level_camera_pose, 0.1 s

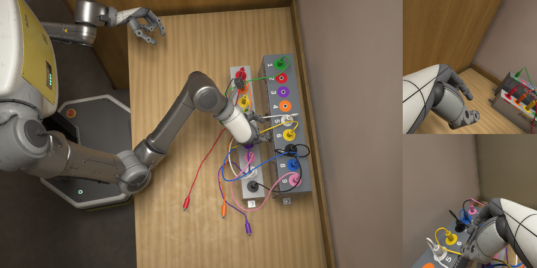R 178 1215 325, 63 74 24, 32 4 -95, 13, tips 15 30 134, 16 72 135, 7 47 80, -11 44 71. L -152 1299 659, 66 50 -56, -65 0 -76, 12, tips 15 -30 134, 17 -71 135, 7 -47 80, -11 -44 71. Base. Camera 1460, -1 97 24, 100 1 0
R544804331563574524532504405013t500500500i500500500m500500500r500500500 L462825415566550444435500424012t500500500i500500500m500500500r500500500 B500500500

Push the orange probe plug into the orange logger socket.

R538803325555579527545498411013t500499500i500499500 L462825415566551444435500424012t500499500
